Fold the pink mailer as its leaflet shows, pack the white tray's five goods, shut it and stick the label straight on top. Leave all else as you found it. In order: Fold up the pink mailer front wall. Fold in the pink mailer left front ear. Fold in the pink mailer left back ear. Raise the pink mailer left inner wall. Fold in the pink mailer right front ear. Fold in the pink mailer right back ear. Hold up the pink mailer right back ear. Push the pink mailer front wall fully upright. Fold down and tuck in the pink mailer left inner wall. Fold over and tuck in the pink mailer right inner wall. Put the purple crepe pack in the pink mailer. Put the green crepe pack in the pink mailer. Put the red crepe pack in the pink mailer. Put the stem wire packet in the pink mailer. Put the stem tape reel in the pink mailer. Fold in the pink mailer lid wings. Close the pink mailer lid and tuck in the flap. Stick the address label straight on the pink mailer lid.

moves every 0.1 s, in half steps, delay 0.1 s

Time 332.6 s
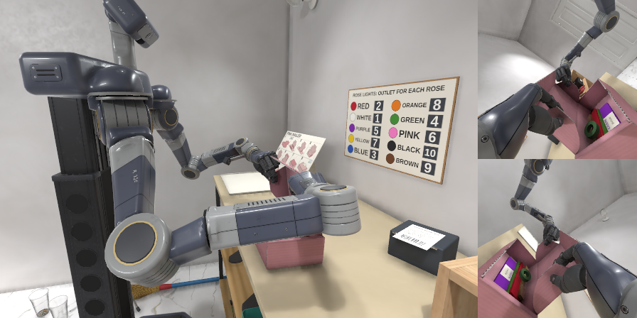C512 R538560393520572567478437574001t515538624i523557625m509552626r489543556l478542551e463552332 L527560445545572447490563577002t511464624i519445626m508448624r490457556l478458551e442568528

R483510506507492495500 L485508492495508491500
R471518505510490487500t506528488m496486492 L473518491498510486500t511470487i500520492
R466526502510490483500 L467526490498510482500
R464532500508492483500 L465530488500508480500
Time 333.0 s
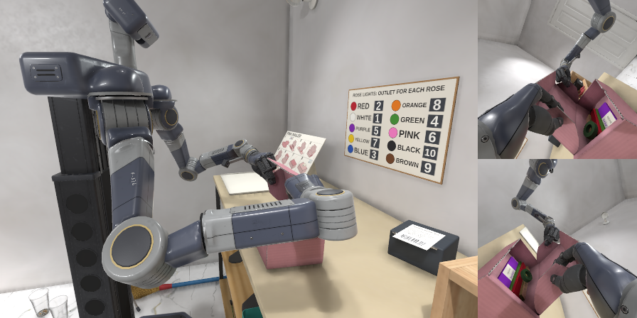C512 R536561393522570568475437573001t514538624i523557626m509552626r489543556l478542551e460554332 L525561445547570446494563577003t511464624i520444627m508448624r490457556l478458551e438570525

R468532500508494485500 L469530488500506482500i496518492m497511493
R475526503508494487500t509527488i498482493m497487493 L475524489500506486500
R485516504t510527488i497480492m497487492e491508505 L483514490t513470487i495517493m498511494
R491508505e502498498 L491506493496506498500i495515494m499509495
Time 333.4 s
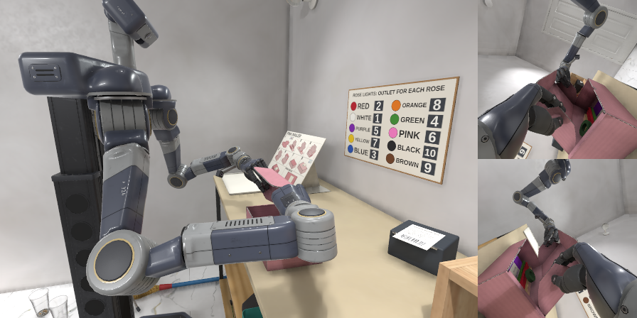C512 R530566392530564570465439571001t512538624i523557626m508552626r489543556l478542551e453560335 L520567444556564447504561579001t510464624i526446626m506448624r490457556l478458551e428576517

Rt511528488i498482493m496486492 L495502493
hold
R497504506 Lt514470487i492516494m500508496
Rt511529487m499489493
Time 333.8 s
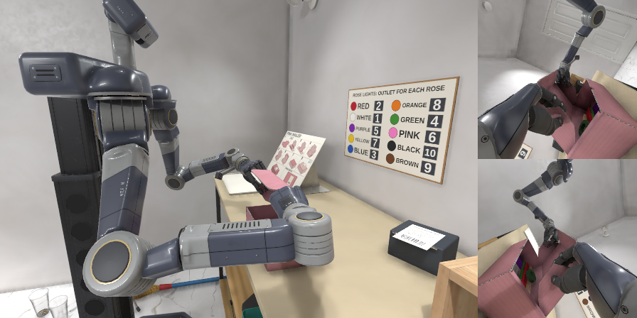C512 R530567392531563571463439570001t513537624i525556625m506551626r489543556l478542551e452560335 L519568443557563447506561579001t511464624i528446626m504448624r490457556l478458551e426576516

Ri494485493m500489494 Lt515470487i492518493m501508496
Lt516470487i493521491
Ri494482492m498488493 Li495523490
Rm496486491
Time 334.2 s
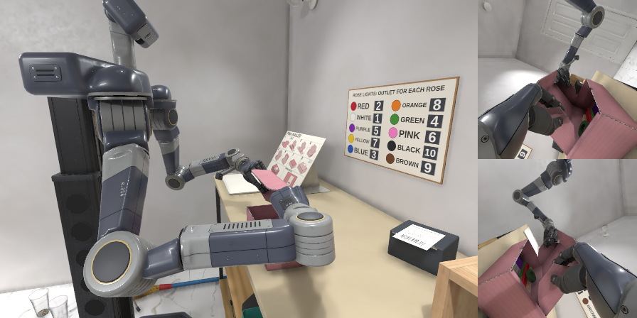C512 R530567392531563571464439570001t514538624i525556625m508552626r489543556l478542551e453560335 L519568443557563447506561579003t510463624i523443627m505448625r490457556l478458551e427576516

Rt511528488m498487493 Li492517493m499509495
Ri497481492m501490495
R492512503502494496500t513528488m500489494 L491510495498506498500t517469486i495519492m500508495e494502497
R484526500503494488500 L482524496499506490500e476508479
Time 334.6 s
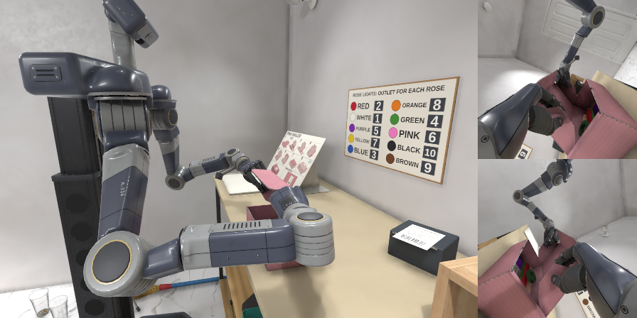C512 R530567392531563571463439570001t512538624i521557625m505552626r489543556l478542551e453560335 L519568443557563447506561579002t510464624i522445627m505448625r490457556l478458551e427576516

R480540498506494485500i502482493 L476538497502506484500
R480548496506494483500t515528487m498487492 L476546497502506482500
R484548496506494483500 L478544498502506482500
R486542498504494486500t516528488i497481492 L484536498502506486500i498520492m499510495e475498503
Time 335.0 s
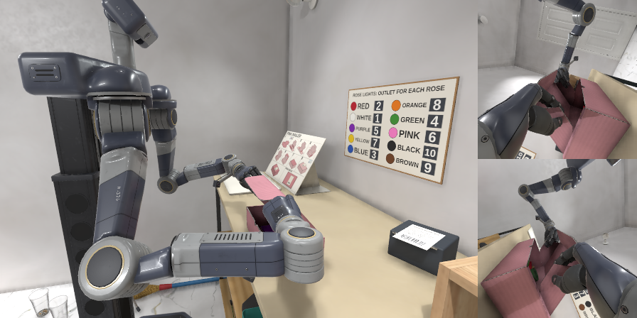C512 R526573390538557573454443568000t511539624i523556625m507552626r489543556l478542551e448564338 L515574443564557448515557581002t509463624i521445626m506447624r490457556l478458551e418579508

R497522506502494498500t516527488m500487493 L495516506498506498500e499498508
R511498513499496512500 L511490513494504515500e525504493
R524486523498496520500t516527488i493484493m499486492 L524478523493504523500e545502507
R528486533498496520500t516527488m496483490 L531480532494508519500
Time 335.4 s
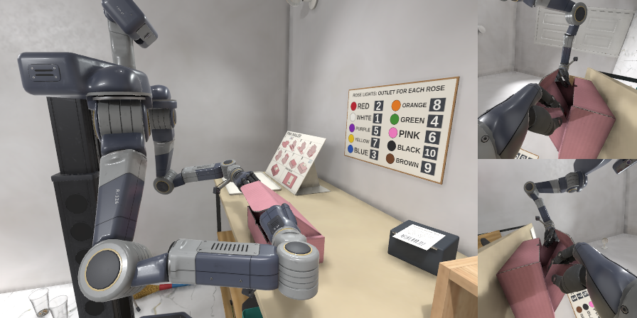C512 R526576390540555573452444568000t512539624i528555625m509553626r489543556l478542551e447566340 L516577445566555449517555581001t508463624i521445626m505447625r490457556l478458551e417579508

R530492542498500514500i492482492m497484491 L538486540495510511500
R529498548501502508500m499486492e528494503 L541494545495510506500
R527504549502504504500e525498509 L541500547496510504500i498521491m500509495
R527508549502504502500t516528487m501487493e525502513 L541500545496510504500
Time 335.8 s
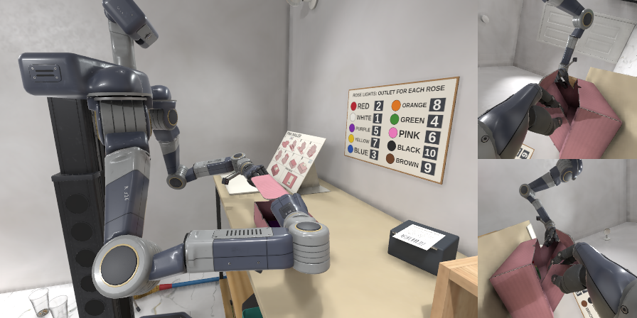C512 R533573398537560571459442570000t512539624i529554624m504553626r489543556l478542551e453564339 L523574453558560445516558580002t508463624i521445627m505447625r490457556l478458551e429575518

R525508545504502502500i491482491m503490495e524502515 L539502543498508502500
R520508538504500502500t516528487m502488494e523500513 L532502536498508502500m499510494
R513506526m499486492 L520502522
R505506513502498502500i498482492 L507504511
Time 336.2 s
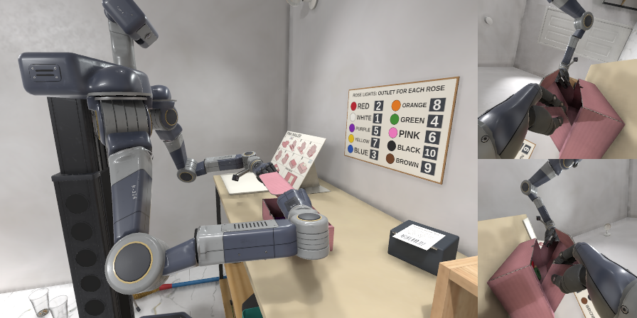C512 R539574406541560569463442572000t512539623i522556625m506553626r489543556l478542551e457564341 L532574461555560442519558579001t511463624i528446626m507447625r490457556l478458551e438570526

hold
hold
Ri490481491 Li491521490m499511493
R495506506
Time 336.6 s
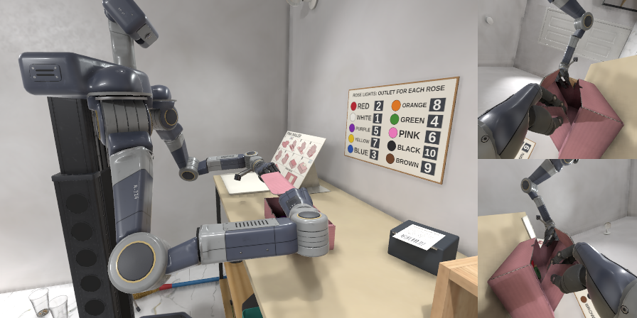C512 R540574407542560568464442573000t514539624i529554624m506553626r489543556l478542551e457564341 L533574462555560442519558579001t511463624i528446626m507447625r490457556l478458551e439569526

hold
L496500500m497512493
hold
L496500500496504502500
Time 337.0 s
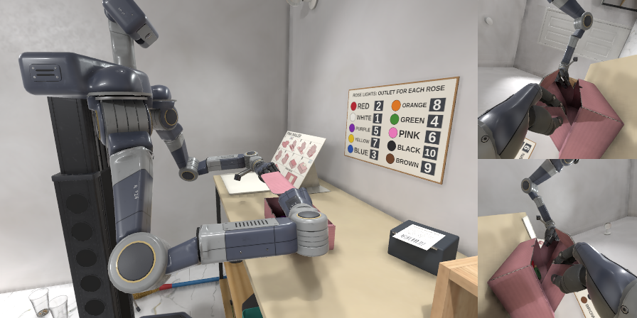C512 R540574408542560568463442573000t513539624i525555624m506553626r489543556l478542551e457564342 L533574462556560442520558579001t510463624i525446626m507447625r490457556l478458551e439570526

Lm500510494
hold
Rt511519493i495486494m500490495 Lt514479492i496515494m500507496
R498504502t504506499i498496499m500497499 L498498500498504504500t504494499i499505499m499502499
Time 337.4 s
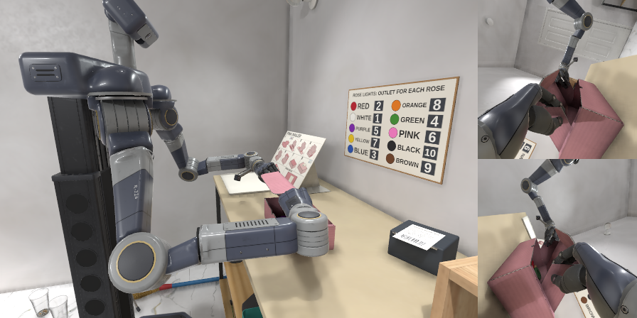C512 R540574408542560568463442573000t513539624i525555624m506553626r489543556l478542551e457564342 L533574462556560442520558579001t510463624i524446626m506447625r490457556l478458551e439570526

R498502502504496504500t500499500i501500500m500501500 L498496500t500501500i500499500m499499500
R500500502t501498500i501501500m499502500 Lt500502500i499499499m499498500
R500500502502496504500t502497500i501502499m499503499 L500496502t501503500i499498499m499497500
R500498502t502496500i500503499m499505499 L500496502498502502500t502504500i500496500m499496500r500500501
